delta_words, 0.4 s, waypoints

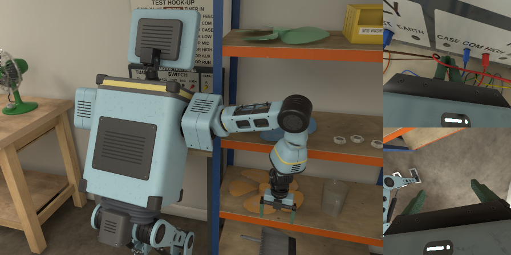R 330 898 966, 1 100 -1, 93 -1 -37, 110. L -177 682 1687, 19 74 64, 96 -1 -28, 11. Base. Camera 1611, -1 44 90, 100 3 0

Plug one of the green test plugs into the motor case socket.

R right 0 L right 0 close 11 B500500500
